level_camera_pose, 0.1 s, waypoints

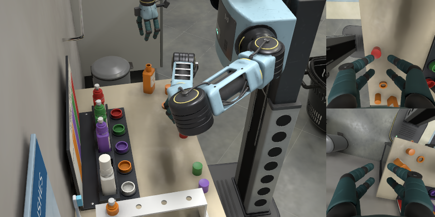R -58 790 1357, 0 100 0, 44 0 -90, 28, tips 19 -22 131, 19 22 131, -19 22 131, -19 -22 131. L 61 898 987, -1 100 0, -98 -1 -19, 27, tips 19 22 131, 19 -21 131, -19 -21 131, -19 21 131. Base. Camera 1789, 0 66 75, 100 0 0
R485698589500600500544500410028t500500500i500500500m500500500r500500500 L515724497499600500402499481027t500500500i500500500m500500500r500500500 B500500500

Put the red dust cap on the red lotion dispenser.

R485697589500600500544500410027t500501499r500499500 L519733496500600500402500480028i500499500m500499500r500501500
